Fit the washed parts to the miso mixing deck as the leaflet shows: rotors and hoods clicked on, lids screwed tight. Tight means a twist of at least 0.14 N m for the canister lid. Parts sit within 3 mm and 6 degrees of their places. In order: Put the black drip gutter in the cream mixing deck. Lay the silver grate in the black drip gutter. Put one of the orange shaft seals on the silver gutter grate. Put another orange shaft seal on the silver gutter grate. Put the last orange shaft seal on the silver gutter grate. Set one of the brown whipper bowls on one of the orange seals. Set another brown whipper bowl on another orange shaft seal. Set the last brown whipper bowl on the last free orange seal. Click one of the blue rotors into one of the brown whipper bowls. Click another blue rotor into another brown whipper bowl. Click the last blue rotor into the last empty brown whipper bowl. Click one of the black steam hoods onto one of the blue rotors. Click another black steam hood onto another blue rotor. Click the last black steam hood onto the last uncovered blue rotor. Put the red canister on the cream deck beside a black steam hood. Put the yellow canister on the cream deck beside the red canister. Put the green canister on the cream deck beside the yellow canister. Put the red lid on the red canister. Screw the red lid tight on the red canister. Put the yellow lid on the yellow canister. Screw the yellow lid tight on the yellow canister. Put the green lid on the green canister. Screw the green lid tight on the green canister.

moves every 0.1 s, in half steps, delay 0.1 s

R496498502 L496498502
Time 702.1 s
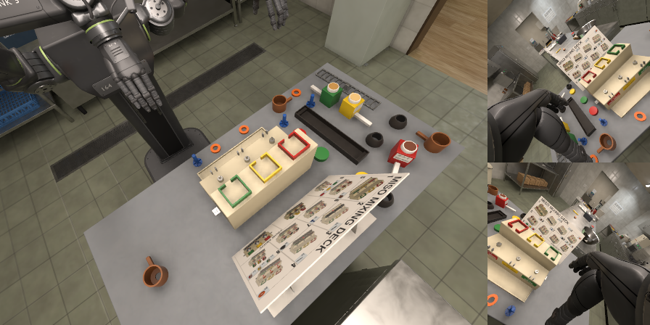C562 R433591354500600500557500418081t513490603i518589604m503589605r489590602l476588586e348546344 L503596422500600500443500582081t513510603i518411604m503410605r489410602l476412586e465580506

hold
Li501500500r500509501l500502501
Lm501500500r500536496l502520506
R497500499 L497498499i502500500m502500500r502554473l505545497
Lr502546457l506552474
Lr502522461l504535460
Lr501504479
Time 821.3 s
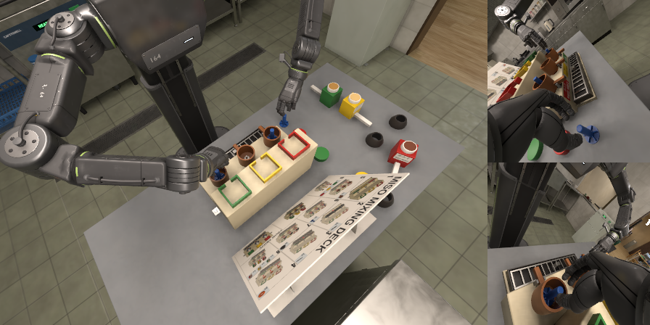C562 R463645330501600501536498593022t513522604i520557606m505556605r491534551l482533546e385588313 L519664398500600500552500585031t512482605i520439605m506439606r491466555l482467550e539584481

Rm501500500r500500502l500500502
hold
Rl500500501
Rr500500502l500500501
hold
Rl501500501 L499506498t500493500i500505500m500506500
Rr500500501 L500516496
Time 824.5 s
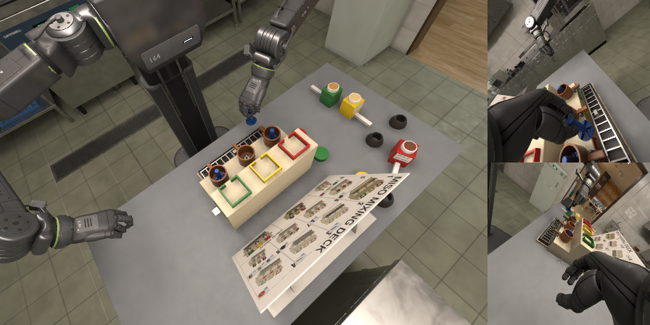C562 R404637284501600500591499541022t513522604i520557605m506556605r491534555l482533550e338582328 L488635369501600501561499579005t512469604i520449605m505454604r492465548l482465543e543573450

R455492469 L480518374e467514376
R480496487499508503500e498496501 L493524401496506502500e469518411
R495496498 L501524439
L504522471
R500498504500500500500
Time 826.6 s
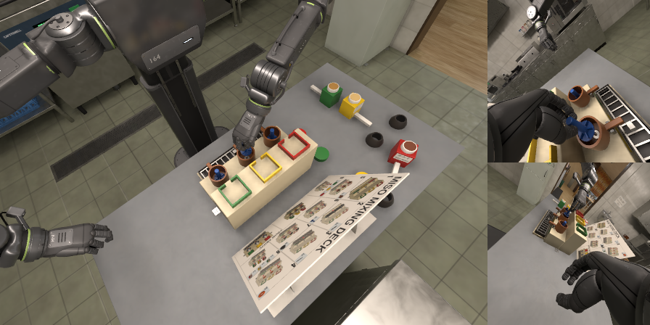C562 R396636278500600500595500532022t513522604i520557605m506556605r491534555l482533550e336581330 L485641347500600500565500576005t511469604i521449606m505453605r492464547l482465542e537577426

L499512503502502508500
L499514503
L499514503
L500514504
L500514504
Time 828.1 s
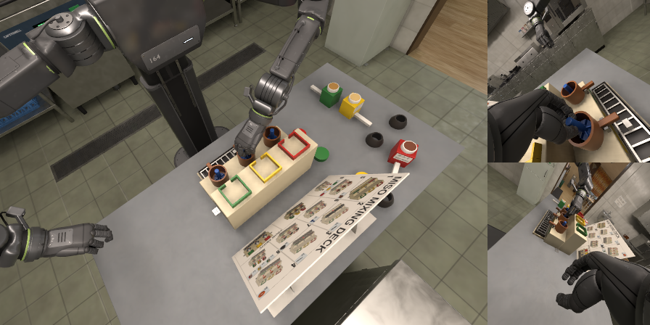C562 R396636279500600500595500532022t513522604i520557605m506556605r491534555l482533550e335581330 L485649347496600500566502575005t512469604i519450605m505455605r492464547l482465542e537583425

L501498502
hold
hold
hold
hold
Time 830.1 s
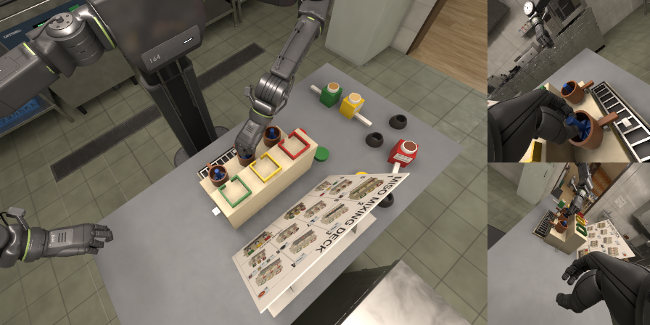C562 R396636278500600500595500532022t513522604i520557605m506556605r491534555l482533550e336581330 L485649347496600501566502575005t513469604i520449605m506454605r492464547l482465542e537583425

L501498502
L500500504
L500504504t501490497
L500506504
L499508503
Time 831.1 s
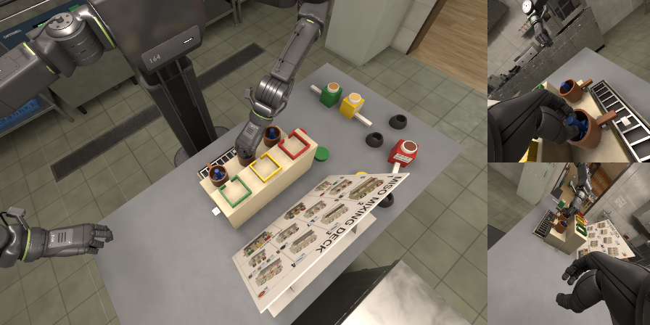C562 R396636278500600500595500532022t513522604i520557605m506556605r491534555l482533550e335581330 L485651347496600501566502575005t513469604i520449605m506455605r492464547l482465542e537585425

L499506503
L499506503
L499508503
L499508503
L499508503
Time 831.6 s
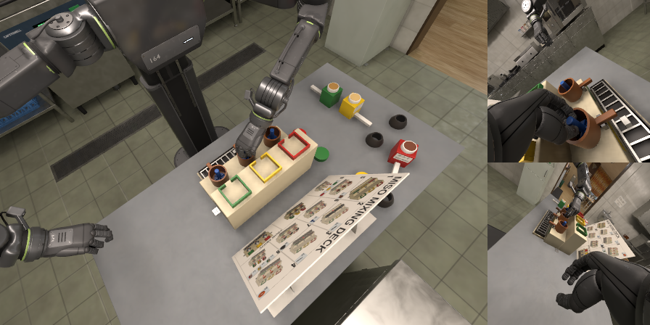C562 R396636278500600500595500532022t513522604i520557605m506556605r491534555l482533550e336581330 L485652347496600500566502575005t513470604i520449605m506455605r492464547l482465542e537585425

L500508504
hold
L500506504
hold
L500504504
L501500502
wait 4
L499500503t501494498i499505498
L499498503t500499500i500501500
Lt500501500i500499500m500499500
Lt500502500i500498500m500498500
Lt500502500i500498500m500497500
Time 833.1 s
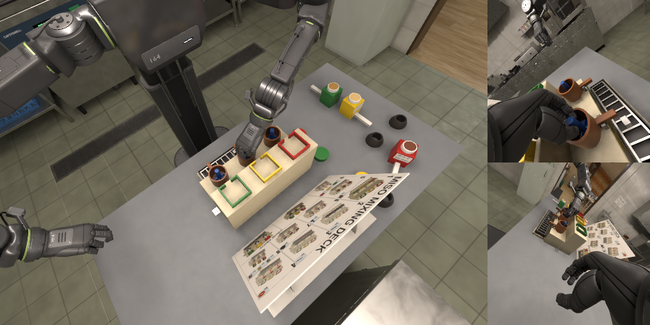C562 R396636278500600500595500532022t513522604i520557605m506556605r491534555l482533550e336581330 L485652347496600501566502575007t513471605i521448605m506455605r492464547l482465542e537585425

Lt500502500i500497500m500496500
Lt500506500i500494500m500488500r500501502l500501501
Li500496500r500501503l500502504
Li499499500m500493500l500501503
Lr500501505l501501505
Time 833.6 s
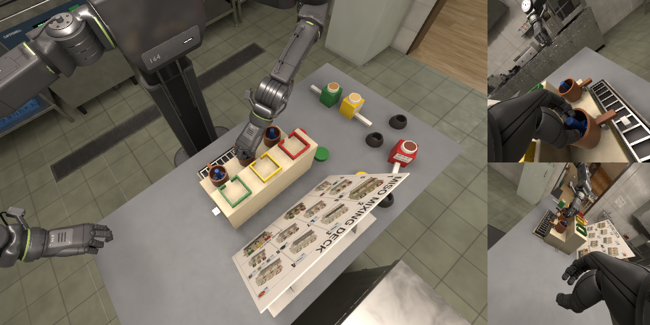C562 R396636278500600500595500532022t513522604i520557605m506556605r491534555l482533550e335581330 L485652347496600501566502575021t513477604i520443605m506443605r492465549l481466545e537585425

L502490504t500505500i500496500m500496500
L502474504t500511500i500490500m500491500r500501504l500500502
L504458507t500516500i500485500m500485500l500500501
L506448513t500518500i500483500m500482500r500500502l500500501
L518448531500502500500t500519500i500482500m500482500
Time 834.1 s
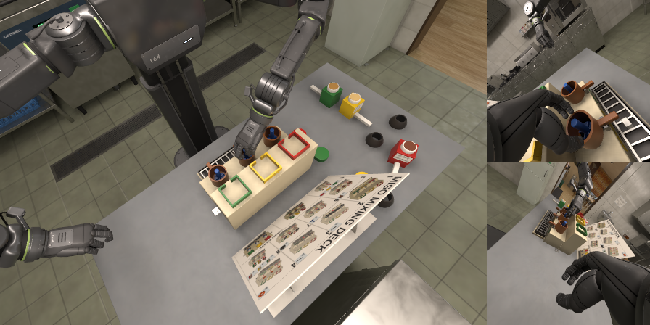C562 R396636278500600500595500532022t513522604i520557605m506556605r491534555l482533550e335581330 L485649347496600501566502575039t513486605i520435605m506435605r492467554l482467548e537584426

L537454560500504500500t500514500i500488500m500487500l500500501
L560464589499506498500i500492500e529482599
L582472611499508498500i500497500e529486626
L602480619499510498500e521492641
L615494619502510499500
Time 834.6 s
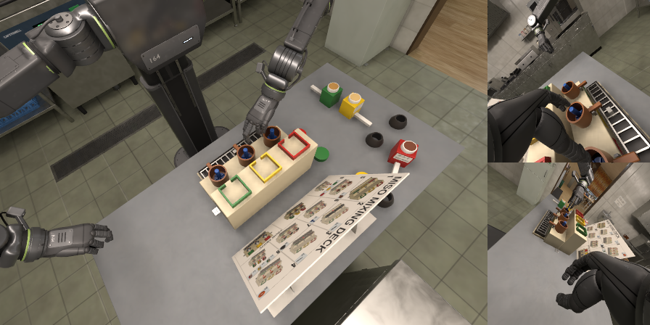C562 R396636278500600500595500532022t513522604i520557605m506556605r491534555l482533550e336580330 L494640359497600500568502573077t512506605i520416606m506416605r492466556l482467550e542579441

L625510607502510499500
L632530595502510499500
L639548581501510497500
L643564567501510497500
L643578554501510497500e496526511
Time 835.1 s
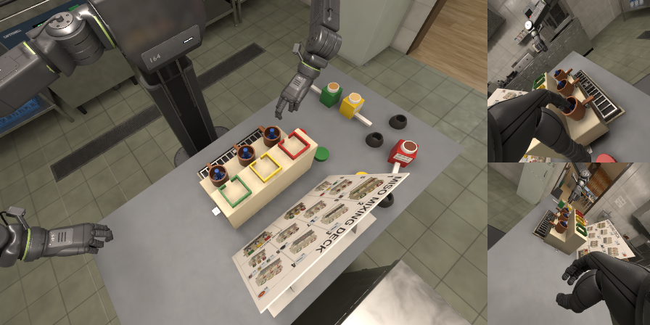C562 R396636279500600500595500532022t513522604i520557605m506556605r491534555l482533550e336581330 L522644381498600499573502568077t512506605i520416606m506416605r492466556l482467550e543582466

L639590540501508497500e499530485
L632598528501508497500e501534462
L623600519500506496500
L605590513500506496500
L578570508
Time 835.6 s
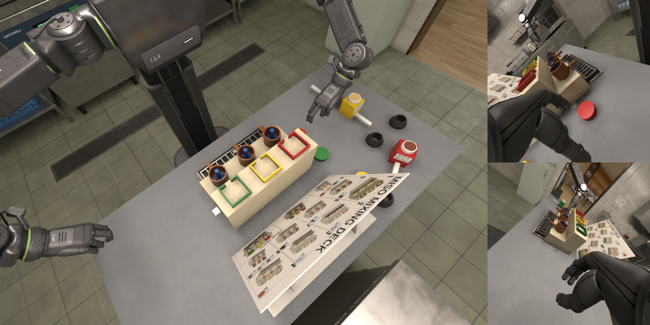C562 R396636279500600500595500532022t513522604i520557605m506556605r491534555l482533550e336581330 L550663388498600500577501564077t512506605i520416606m506416605r492466556l482467550e542589464

L547546505
L524524504
hold
L503504501499500498500
hold
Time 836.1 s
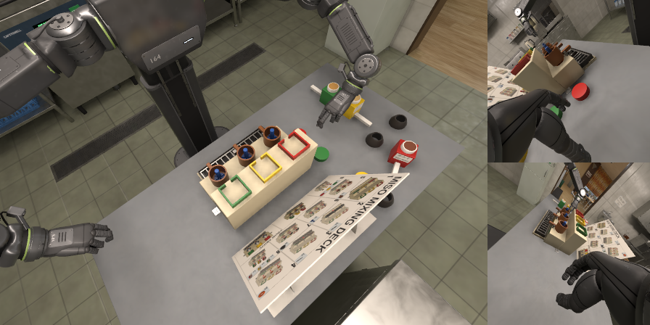C562 R396636279500600500595500532022t513522604i520557605m506556605r491534555l482533550e335581330 L558670388500600500578500563077t512506605i520416606m506416605r492466556l482467550e542595457

hold
B501500500
B507504500
B517509500
B529516500
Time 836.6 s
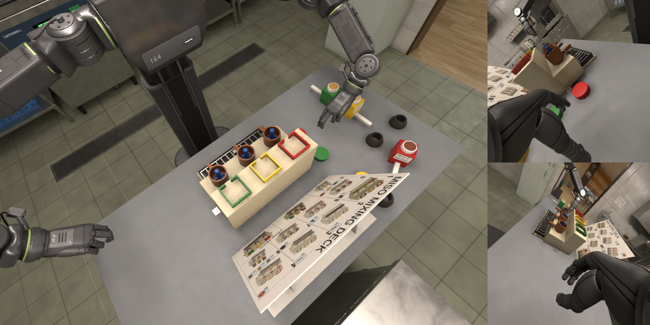C562 R397636278501600500595499532022t513522604i520557605m506556605r491534555l482533550e337581329 L559670388500600499578500563077t512506605i520416606m506416605r492466556l482467550e543595456

B540521501
L506504499 B547525501
B550526501
B548525501
B543523500
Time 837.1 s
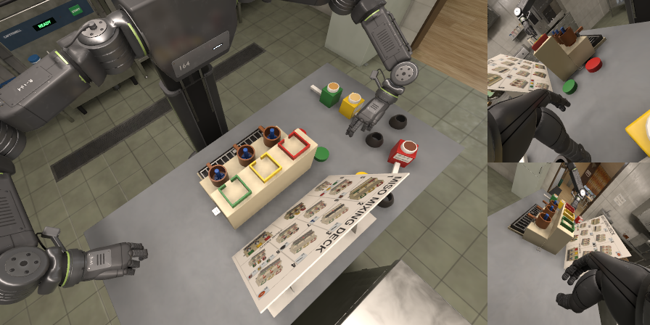C562 R423636267500600500595500532022t513522604i520557605m506556605r491534555l482533550e359581319 L585671377500600500578500563077t512506605i520416606m506416605r492466556l482467550e565595446

B536519500
B525513500
B512507501
hold
hold
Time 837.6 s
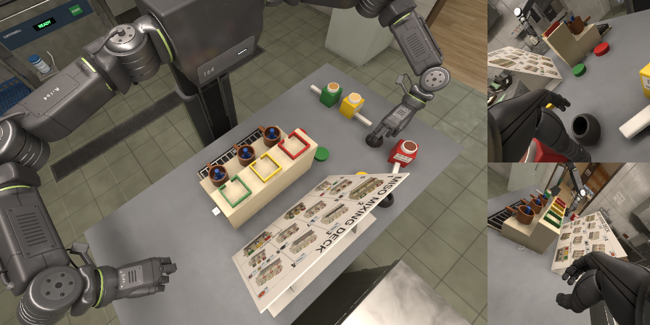C562 R438636261500600500595500532022t513522604i520557605m506556605r491534555l482533550e376581313 L599671371500600500578501563077t512506605i520416606m506416605r492466556l482467550e582595440

hold
hold
hold
hold
hold
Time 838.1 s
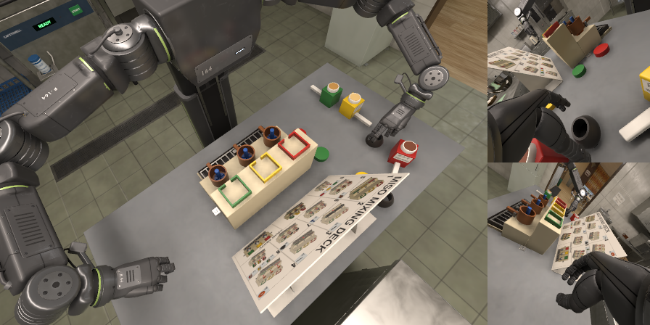C562 R437636261500600500595500532022t513522604i520557605m506556605r491534555l482533550e376581312 L599671371500600500578500563077t512506605i520416606m506416605r492466556l482467550e582595440

hold
hold
hold
L499512498t500499500m500501500
L499526498t500495500i500504500m500505500
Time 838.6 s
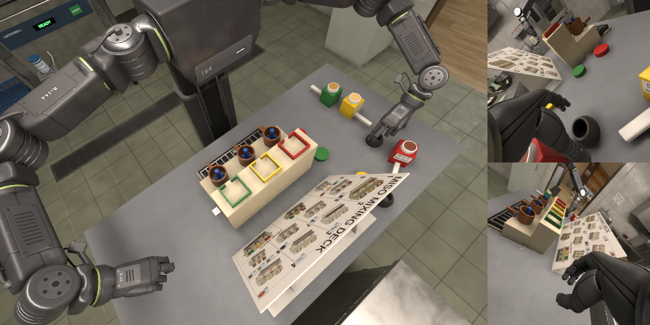C562 R437636261500600500595500532022t513522604i520557605m506556605r491534555l482533550e376581312 L598670372500600500578500563077t512506605i520416606m506416605r492466556l482467550e582595440

L498544496
L499554498t500496500i500504500m500505500
L500552500t500496500i500503500m500505500
L498540501t500496500i500503500m500505500
L498522501t500496500i500503500m500505500
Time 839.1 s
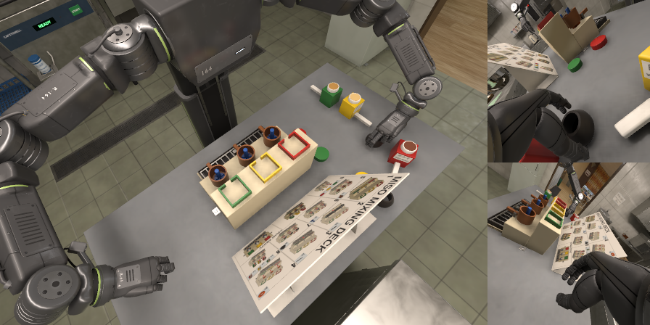C562 R437636261500600500595500532022t513522604i520557605m506556605r491534555l482533550e376581312 L598680371500600500578501563065t513499605i520421606m506423605r492466556l482467550e580600436

L499510503t500496500i500503500m500505500
Lt500496500i500503500m500505500
Lt500496500i500503500m500505500
Lt500496500i500503500m500502500
Lt500501500i500503500m500499500
Li500503500
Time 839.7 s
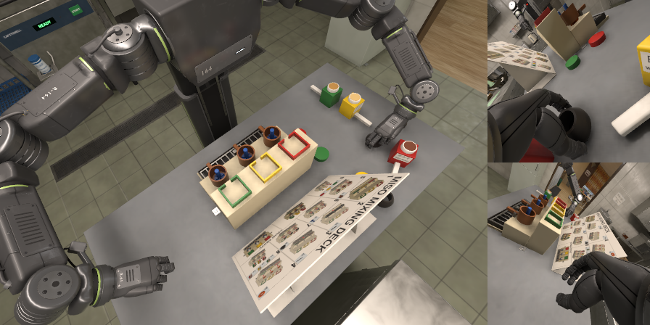C562 R437636261500600500595500532022t513522604i520557605m506556605r491534555l482533550e376581312 L598682371500600500578500563055t513495605i520427606m506429605r492466556l482467550e580602435

Li500504500
Li500499500
Lt500493500i500501500m500503500r500500499
L498498501t501485500i499504500m500507499r500500497l501500498
Lt501480498i499508499m499509498
Lt501483498i499509499
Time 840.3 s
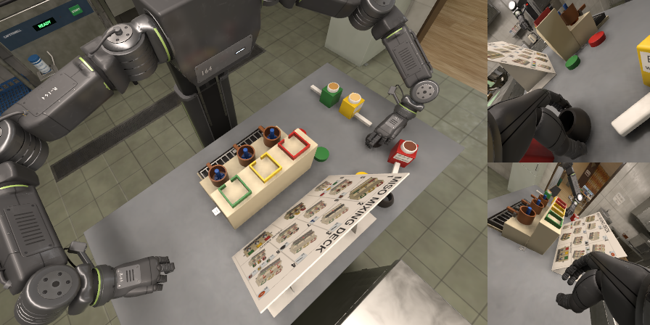C562 R437636261500600500595500532022t513522604i520557605m506556605r491534555l482533550e376581312 L598682371500600500578500563053t513494605i520427606m506429605r492466555l482467549e580602435

L498498501t501482498i500510499m500511498r500500498l500500498
Lr500500498
Lt500482498r500500498l500500498
Li499509500m500510499r500500498l500500498
L498490501
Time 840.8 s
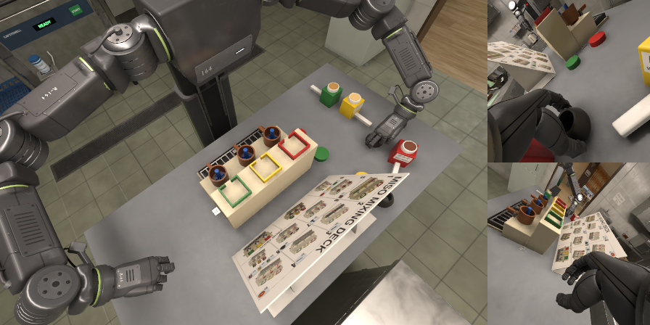C562 R437636261500600500595500532022t513522604i520557605m506556605r491534555l482533550e376581312 L598682371500600500578500563051t513493605i521429605m506430605r492466551l482467546e580602435

L496474502r500500498l500499498
L485456501500502500500
L467438496e511460530
L437420489497504499500r500499499l500499499e512450541
L409400483497504499500e511440548
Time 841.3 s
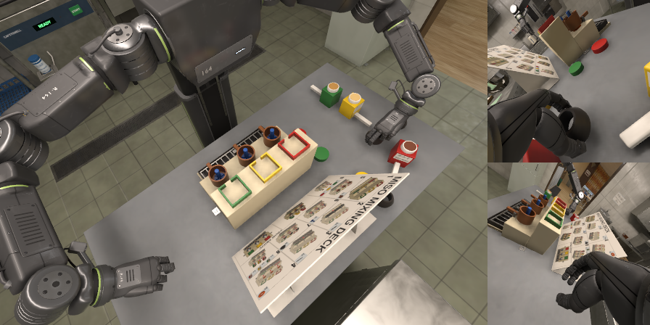C562 R437636261500600500595500532022t513522604i520557605m506556605r491534555l482533550e376581312 L595674370500600500578500562051t512493605i520429605m506430605r492467549l482466544e581598438

L386386478497504499500
L370382478497506499500
L362386475496506500500t501482498r499499499
L355394474496508500500
L350402472496508500500e504460491
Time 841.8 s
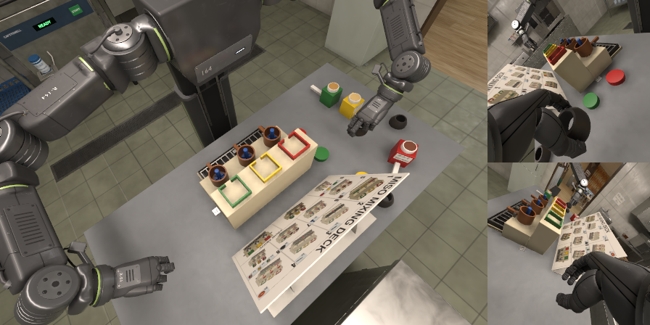C562 R437636261500600500595500532022t513522604i520557605m506556605r491534555l482533550e376581312 L571652365503600497580499560051t512493605i520429605m506430605r492465548l482465543e582586447

L343412471496508500500
L337422469496508500500
L333436469496508500500
L328448469494508501500e500472411
L326462469493508499500e492472386
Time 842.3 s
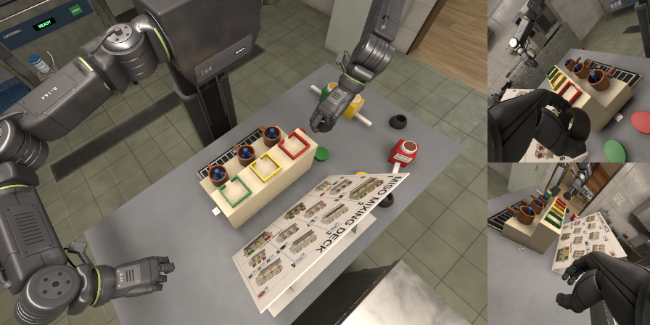C562 R437636261500600500595500532022t513522604i520557605m506556605r491534555l482533550e376581312 L539636358504600494583500555051t512493605i520429605m506430605r491465547l482465543e583579441

L323478468493508499500e482474366
L321492469493508499500e471484351
L322504470494508501500e455498343
L327514470494508501500e438510339
L349524475494508501500
